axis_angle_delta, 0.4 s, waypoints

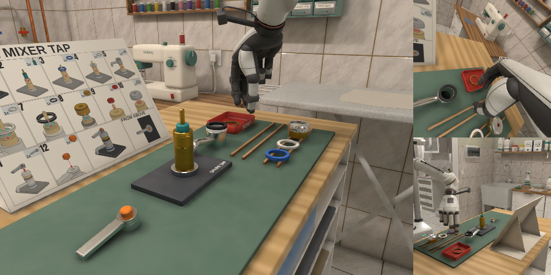R 660 96 108, -1 -1 -100, 83 -55 0, 55, tips 22 28 177, 33 105 178, 9 104 178, -14 58 93, -31 56 82. Camera 181 697 296, 68 -65 -35, -69 -72 -2

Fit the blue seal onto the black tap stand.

position: -8.3 3.7 0.1; rotation: 0.02 0.01 1.00 27.1; gripper: 5.5; thumb: 0.0 0.0 0.0; middle: 0.0 0.0 0.0; ring: 0.0 0.0 0.0; little: 0.1 -0.1 0.2
